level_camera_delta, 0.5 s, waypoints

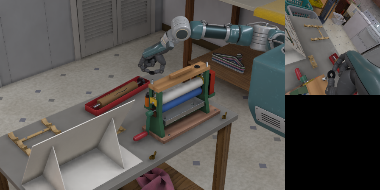R 32 830 1554, 0 100 0, -97 -1 26, 9, tips 17 29 107, 18 62 107, 6 44 65, -10 42 57, -22 41 52. Base. Camera 1116, 0 51 86, 100 1 0

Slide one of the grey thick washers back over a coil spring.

R501508500499503498495t499501499i501496499m500500500r500500500l501500500 B500500500
